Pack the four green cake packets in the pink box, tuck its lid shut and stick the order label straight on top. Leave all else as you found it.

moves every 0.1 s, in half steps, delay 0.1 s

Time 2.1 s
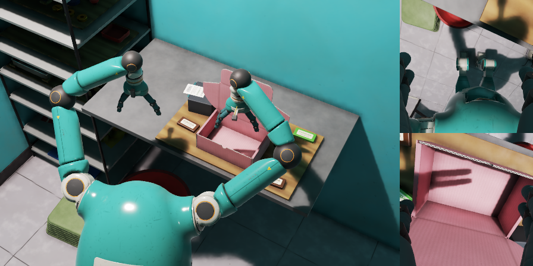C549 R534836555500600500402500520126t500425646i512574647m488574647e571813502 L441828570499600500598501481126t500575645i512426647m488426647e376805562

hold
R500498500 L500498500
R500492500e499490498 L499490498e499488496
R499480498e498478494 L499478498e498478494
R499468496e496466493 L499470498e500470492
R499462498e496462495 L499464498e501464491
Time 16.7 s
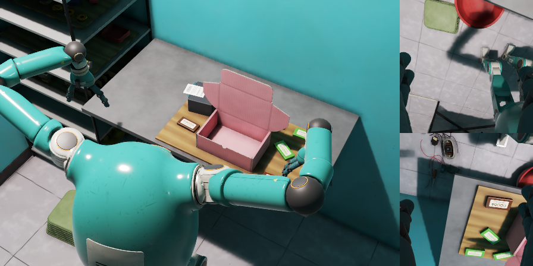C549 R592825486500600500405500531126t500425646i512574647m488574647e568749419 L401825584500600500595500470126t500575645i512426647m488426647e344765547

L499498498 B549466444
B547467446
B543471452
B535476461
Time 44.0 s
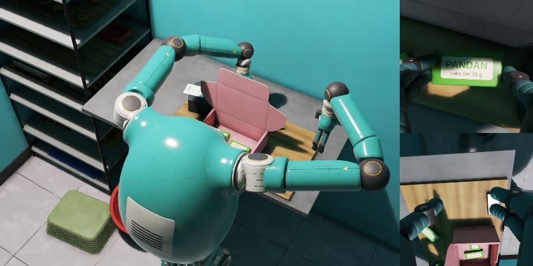C549 R606825526500600500447500415057t500462646i512537647m488537647e619776454 L536856606490591460407506536081t500552646i512457647m488450647e474782604

L428474551500554500500
L419484550500560500500
L419484550501562502500
L421484549501560502500
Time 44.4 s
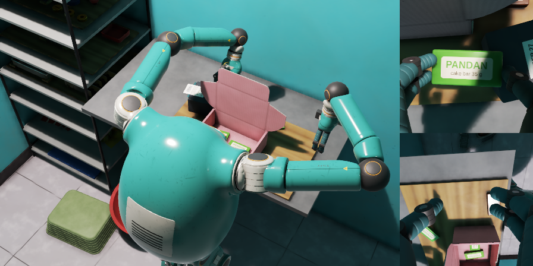C549 R606825526500600500447500415057t500462646i512537647m488537647e619776454 L520849618476591467429506570081t500552646i512457647m488450647e467778606

L421486549500560500500
L420486547500560500500
L420486545501560502500
L424488528503562500500
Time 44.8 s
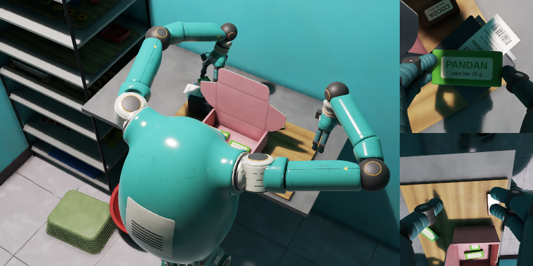C549 R606825526500600500447500415057t500462646i512537647m488537647e619776454 L502846629464591482467506594081t500552646i512457647m488450647e456774608

L430490504500562500500
L438494477500560500500
L443498451500558500500e428466493
L448500429501558502500
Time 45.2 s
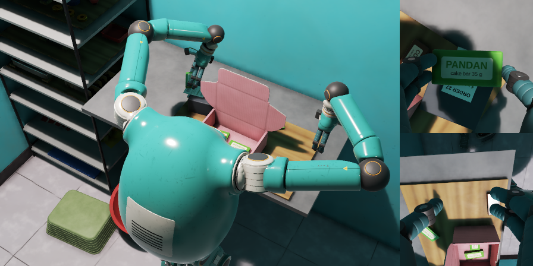C549 R606825526500600500447500415057t500462646i512537647m488537647e619776454 L487844628460592501514505599081t500552646i512457647m488450647e440767608

L453504414501560502500
L458504410500560500500
L464504415498558501500
L485506421498558501500
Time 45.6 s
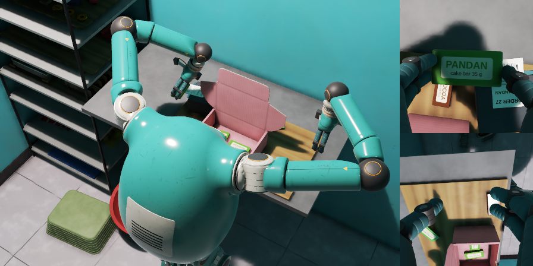C549 R606825526500600500447500415057t500462646i512537647m488537647e619776454 L477844611464591520556504583081t500552646i512457647m488450647e428764606

L509506427498560501500e514490498
L538506439498560501500e544490502
L561506448498558501500e568494506
L576508451500558500500e580500505
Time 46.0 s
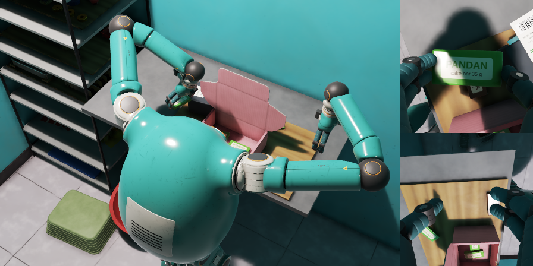C549 R606825526500600500447500415057t500462646i512537647m488537647e619776454 L482846596476591533587505549081t500552646i512457647m488450647e436762606

L585508454500560500500e582500501
L586506456500560500500
L586506459500560500500
L586508459499560498500
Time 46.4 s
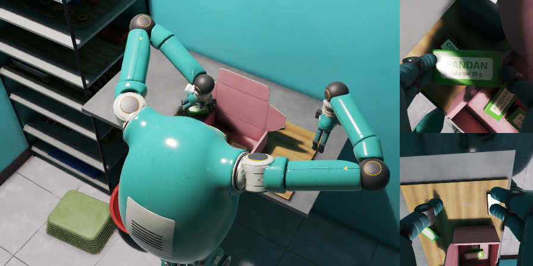C549 R606825526500600500447500415057t500462646i512537647m488537647e619776454 L501847586493591541600506505081t500552646i512457647m488450647e454763605

L586508459499560498500e561504488
L584510460500560500500e559506486
L580518464500556500500e553514489
L554546470500540500500e546534495
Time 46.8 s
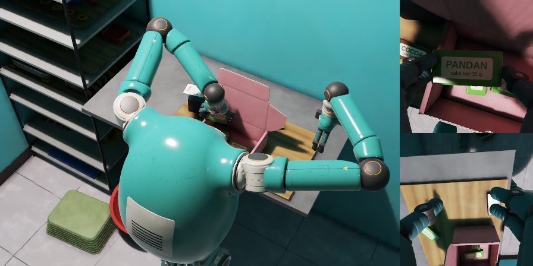C549 R606825526500600500447500415057t500462646i512537647m488537647e619776454 L520850577511591539592506460081t500552646i512457647m488450647e468765603

L524570479499520498500e538552499
L507576486499508498500e528556502
L499570496e521552503
L499552498e513538502
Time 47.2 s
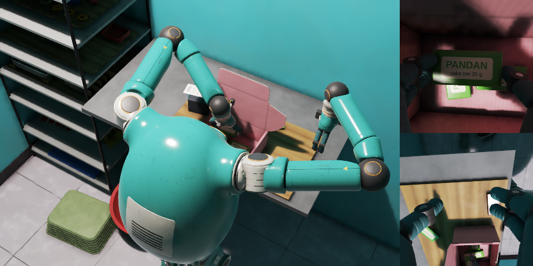C549 R606825526500600500447500415057t500462646i512537647m488537647e619776454 L526864573517591537585506447081t500552646i512457647m488450647e475776603

L499534498t500496500m500507500
L500514500t500499500i500501500m500502500
Lt500501500i500499500m500499500
Lt500502500i500497500m500498500
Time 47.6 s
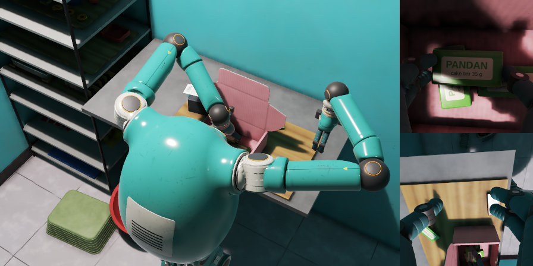C549 R606825526500600500447500415057t500462646i512537647m488537647e619776454 L526870573517591537585505447082t500552646i512457647m488450647e476780603

Lt500503500i500496500m500497500
Lt500504500i500495500m500496500
Lt500508500i500486500m500491500
Lt500506500m500494500
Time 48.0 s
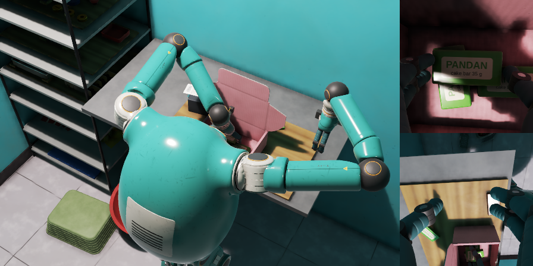C549 R606825526500600500447500415057t500462646i512537647m488537647e619776454 L525870573517591537585505447090t500556646i512452647m488446647e476780603

Lt500503500
hold
hold
hold
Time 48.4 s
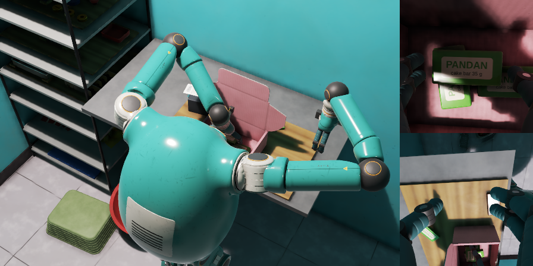C549 R606825526500600500447500415057t500462646i512537647m488537647e619776454 L525870573517591537585505447102t500561646i512441647m488441647e476780603

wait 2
R495504515500496500500t500495500i500505500m500505500 L500482500
R489510533500492503500 L500460500
R481518555500488506500 L498436501
R476526573500484506500 L493418504
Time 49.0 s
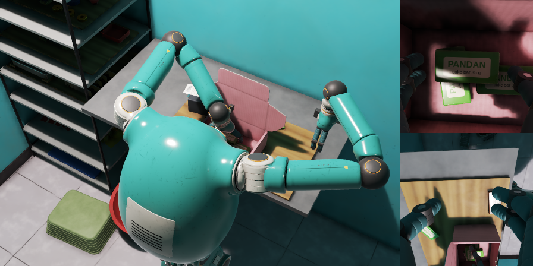C549 R605826531499600500451499413065t500458646i512540647m488541647e621780462 L525864573517591537585505447102t500561646i512441647m488441647e473774603

R472530584500482506500 L469418516496500501500e436434505
R470530588500480506500 L442432531491500505500e401442513
R467528591502480506500 L426448542487500506500e378458514
R467532591502480506500 L417462547485500507500
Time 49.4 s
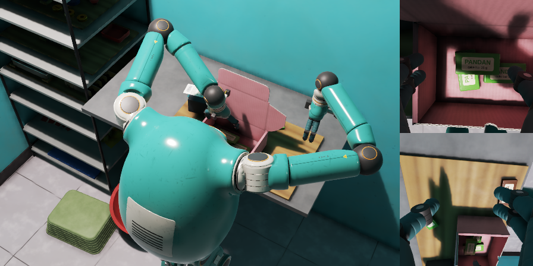C549 R599833550494600499464497407066t500458646i512541647m488541647e621788483 L517848578516593533585504447102t500561646i512441647m488441647e453761605

R469530590501480507500 L416468550485502507500
R467528588501480507500 L416466553487502506500
R463530586501480507500 L417466557488500508500
R456530584502480506500 L419466559487500509500
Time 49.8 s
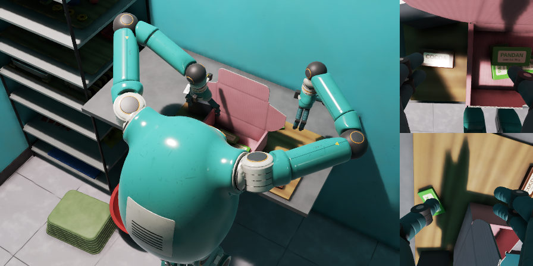C549 R591839570489599497479495402066t500458646i512541647m488541647e615795503 L498840589511597522584503446102t500561646i512441647m488441647e423760603

R451530581502480506500 L421468559485500507500e394500462
R447532577501482504500 L421468559485500507500
R448540568500482506500 L421466559488502508500
R454548560501484504500e453518556 L421466559488502508500
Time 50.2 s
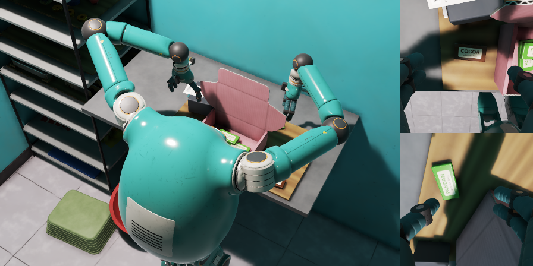C549 R580846587485599495494494400066t500458646i512541647m488541647e604800520 L480833601506599511584501446102t500561646i512441647m488441647e401761594

R470562539503490503500e468524533 L426468555487500506500
R486570517501496502500e483532511 L433472551488500508500
R497558503e493528501 L450480537492502506500
R500542500 L470488523495502504500
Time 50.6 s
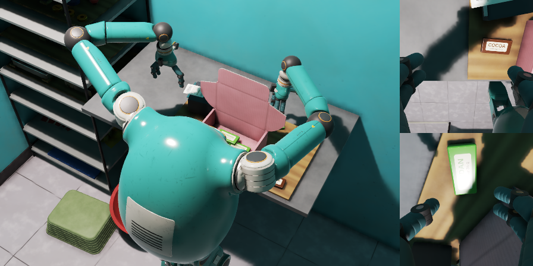C549 R575860594483598494501494400066t500458646i512541647m488541647e599805525 L464826613502600502584500446102t500561646i512441647m488441647e392763589

R500518500 L486492512497500503500
hold
L500500500
hold
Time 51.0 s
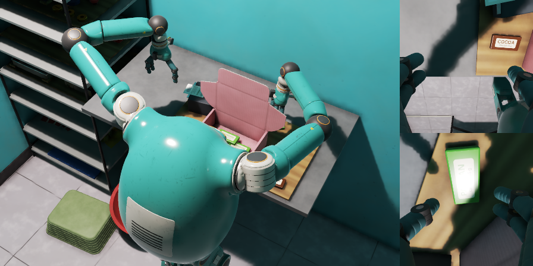C549 R575864594483598495501495400066t500458646i512541647m488541647e599807525 L461825615500600499584500445102t500561646i512441647m488441647e391763588

R500502500
R502514499500498500500
R505528496
R505536496500498500500
